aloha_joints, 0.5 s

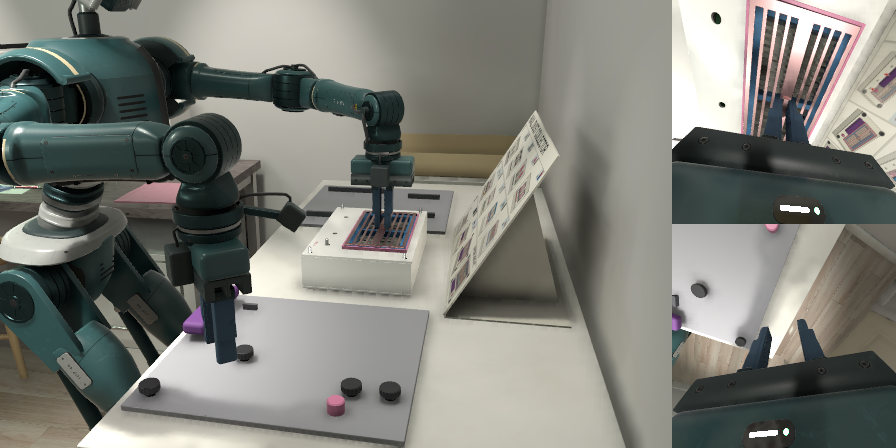R joints 87 72 -83 70 -92 93 -39, 461 -553 130, 0 0 -100, 58 -81 0, 37. L joints 86 0 -88 49 -95 89 -44, 574 0 88, 0 0 -100, 100 -4 0, 7. Torso joints 351. Base. Camera 697 -1120 462, -18 93 -32, 98 18 -2
[1.495, 0.005, -1.531, 0.850, -1.659, 1.549, -0.767, 0.06, 1.518, 1.265, -1.455, 1.218, -1.608, 1.624, -0.672, 0.34, 0.351, 0.000, 0.000, 0.000]

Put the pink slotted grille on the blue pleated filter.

[1.490, 0.000, -1.534, 0.838, -1.660, 1.546, -0.773, 0.00, 1.518, 1.265, -1.455, 1.218, -1.608, 1.624, -0.672, 0.34, 0.351, 0.000, 0.000, 0.000]
